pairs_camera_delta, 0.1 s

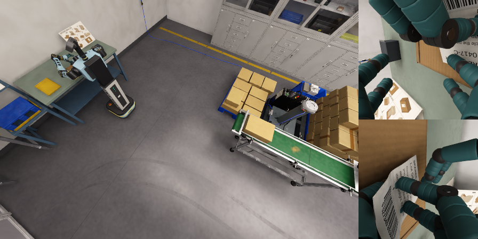R -1586 -869 1840, -69 -15 71, -48 -65 -59, 0, tips 19 -24 130, 19 -16 120, -19 -14 123, -19 -22 130. L -1606 -921 1830, 49 -32 82, -40 75 53, 71, tips 19 44 131, 19 -44 131, -19 -44 131, -19 44 131. Base. Camera 2295, 4 -42 -91

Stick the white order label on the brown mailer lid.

R: position x=+0 y=+0 z=+0 rotation rx=+0.1 ry=+0.0 rz=+0.0 thumb thumb_x=+0 thumb_y=+18 thumb_z=-6 index index_x=+0 index_y=-18 index_z=-19 middle middle_x=+0 middle_y=-12 middle_z=-8 ring ring_x=+0 ring_y=+25 ring_z=-10 | L: position x=-1 y=+0 z=+1 rotation rx=+0.1 ry=+0.0 rz=-0.1 grip=+1 thumb thumb_x=+0 thumb_y=+0 thumb_z=+0 index index_x=+0 index_y=+0 index_z=+0 middle middle_x=+0 middle_y=+0 middle_z=+0 ring ring_x=+0 ring_y=+0 ring_z=+0 | base forward=+0 left=+0 turn_left=+0.0
